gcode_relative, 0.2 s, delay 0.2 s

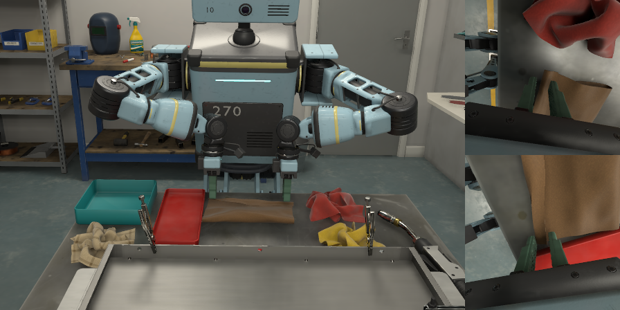R 306 -85 26, 13 0 -99, 99 1 13, 22. L 313 139 26, 10 0 -100, 100 0 10, 22. Base. Camera 1607 13 659, -93 -3 -36, -3 100 1

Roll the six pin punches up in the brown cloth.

T1 G91 G1 X-3.7 Y-0.3 Z18.5 A-0.1 B1.9 C0.0 S27.7
T2 G91 G1 X-1.7 Y1.4 Z19.0 A0.3 B2.3 C0.0 S33.8
